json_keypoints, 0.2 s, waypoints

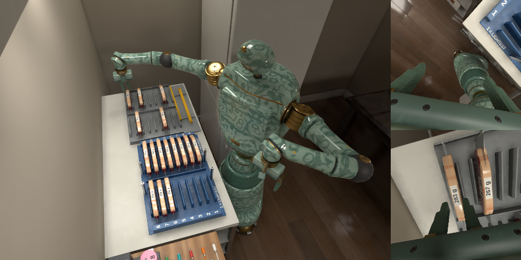R 315 -765 139, -1 0 -100, -86 51 1, 26. L 343 276 245, 0 0 -100, 0 -100 0, 110. Base. Camera 940 475 1131, -49 -48 -72, -70 71 0
{"right": {"points": [315.2, -765.7, 259.4, 334.3, -776.8, 139.3, 294.8, -753.6, 139.6]}, "left": {"points": [343.3, 275.7, 365.1, 343.1, 210.7, 245.1, 343.1, 340.7, 245.0]}, "base": [0.0, 0.0, 0.000]}

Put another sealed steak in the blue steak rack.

{"right": {"points": [314.8, -766.6, 237.3, 333.9, -777.7, 117.1, 294.4, -754.5, 117.5]}, "left": {"points": [343.1, 275.5, 365.1, 343.0, 210.5, 245.1, 343.0, 340.5, 245.1]}, "base": [0.0, 0.1, 0.000]}
